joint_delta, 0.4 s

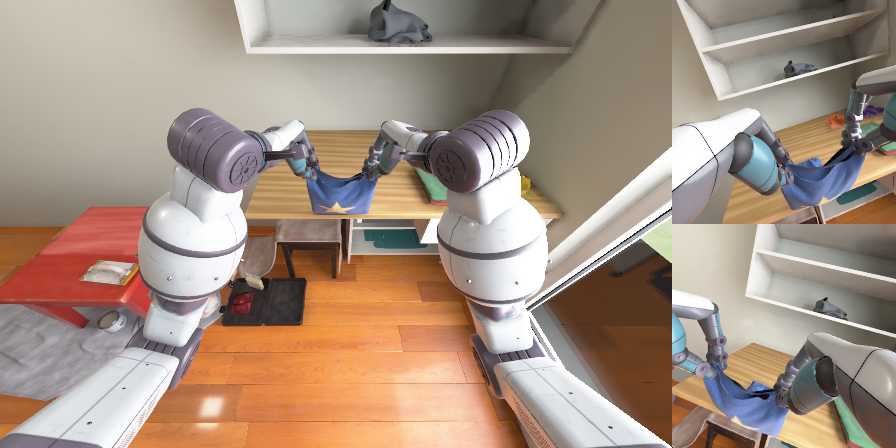R joints 61 18 -15 135 23 -94 38, 680 -84 1064, 36 35 -87, 92 1 38, 0, tips 21 47 154, 32 63 155, 7 62 154. L joints 63 19 -20 135 20 -94 43, 681 57 1064, 36 -34 -87, -92 -1 -38, 0, tips 21 -44 154, 29 -63 155, 5 -60 154. Torso joints 399. Base. Head 0 46. Camera 229 0 1351, 69 0 -72, 0 -100 0

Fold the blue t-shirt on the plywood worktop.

R551486503446537443508500t504533486i496478490m500492495 L550483510443551443501500t504468487i499521490m501509495 B500500500 E500500
